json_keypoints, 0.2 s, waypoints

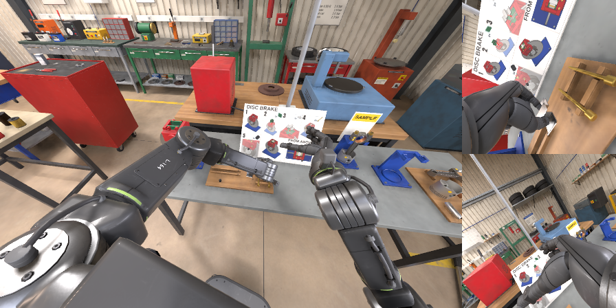R 489 -12 1192, 57 79 -23, 82 -57 9, 81, tips 13 -10 103, 18 89 104, 3 90 105, -11 90 102, -24 88 86. L 598 118 849, 0 44 -90, -100 -9 -5, 5, tips 12 -27 105, 13 -53 106, 6 -37 57, -8 -35 51, -18 -34 46. Base. Camera 129 31 1457, 64 27 -72, 38 -92 0
{"right": {"points": [421.2, -106.3, 1219.4, 448.2, 16.9, 1187.5, 530.7, -40.0, 1196.4], "thumb": [12.5, -10.3, 103.3], "index": [17.8, 89.0, 104.3], "middle": [3.3, 89.6, 105.3], "ring": [-10.5, 89.9, 102.2], "little": [-23.7, 87.8, 85.8]}, "left": {"points": [597.6, 65.6, 956.5, 585.4, 117.3, 848.2, 610.8, 119.5, 849.4], "thumb": [12.2, -26.7, 104.8], "index": [13.2, -52.6, 105.5], "middle": [5.5, -36.9, 57.2], "ring": [-8.5, -34.7, 50.5], "little": [-17.9, -34.0, 45.8]}, "base": [0.0, 0.0, 0.000]}

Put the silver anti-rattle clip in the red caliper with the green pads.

{"right": {"points": [421.1, -106.2, 1219.6, 448.1, 17.0, 1187.7, 530.6, -39.8, 1196.8]}, "left": {"points": [597.3, 66.8, 959.3, 588.2, 118.9, 851.0, 608.2, 120.4, 852.0], "thumb": [12.9, -31.9, 103.7], "index": [13.8, -47.6, 104.3], "middle": [5.5, -36.8, 57.1], "ring": [-8.6, -34.8, 50.4], "little": [-17.5, -34.0, 45.8]}, "base": [0.1, -0.2, 0.001]}
